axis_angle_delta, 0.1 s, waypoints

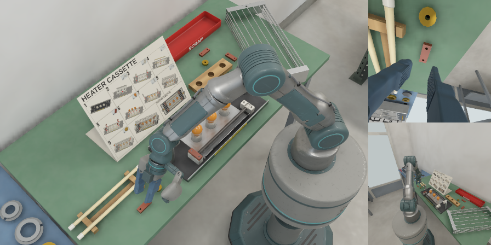R 337 532 78, -5 45 -89, -100 -3 5, 33. Base. Camera -171 858 1347, 41 -41 -82, -72 -69 -2

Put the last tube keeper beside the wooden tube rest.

position: -0.2 -9.9 5.0; rotation: -0.99 0.11 0.05 10.4; gripper: 4.9
base: 0.0 0.0 0.0
